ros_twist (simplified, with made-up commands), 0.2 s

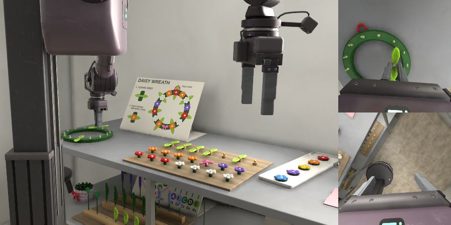R 393 -327 331, 0 0 -100, 0 -100 0, 110. L -25 683 66, 0 0 -100, 52 -85 0, 15. Base. Camera 176 -974 434, 8 98 -18, 100 -8 1

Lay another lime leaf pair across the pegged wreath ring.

right_twist: {linear: {x: 0.000, y: 0.000, z: 0.000}, angular: {x: 0.00, y: 0.00, z: 0.00}}
right_gripper: {position: 0.110}
left_twist: {linear: {x: -0.240, y: 0.003, z: 0.001}, angular: {x: 0.00, y: -0.02, z: -0.11}}
left_gripper: {position: 0.008}
cmd_vel: {linear: {x: 0.000, y: 0.000}, angular: {z: 0.00}}
